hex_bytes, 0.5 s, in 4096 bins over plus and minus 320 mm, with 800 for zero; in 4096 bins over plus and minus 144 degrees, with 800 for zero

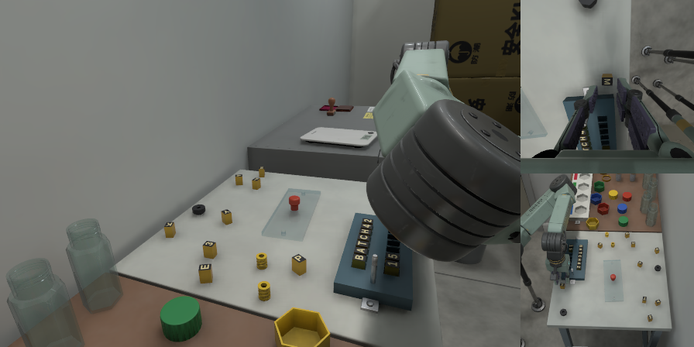R 267 281 560, 0 100 0, 89 0 -46, 32. Base. Camera 332, -2 36 93, 100 5 0

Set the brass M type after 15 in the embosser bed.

8047FE853800800800BC0800800800
